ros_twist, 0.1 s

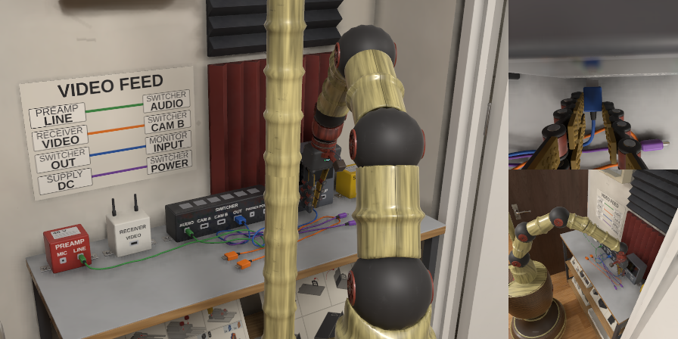R 738 -83 827, 21 8 -98, 34 -94 -1, 19. Camera -718 362 1498, 92 -18 -36, -19 -98 0

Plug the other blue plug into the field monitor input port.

twist: {linear: {x: 0.018, y: 0.003, z: -0.001}, angular: {x: 0.00, y: 0.00, z: 0.00}}
gripper: {position: 0.000}
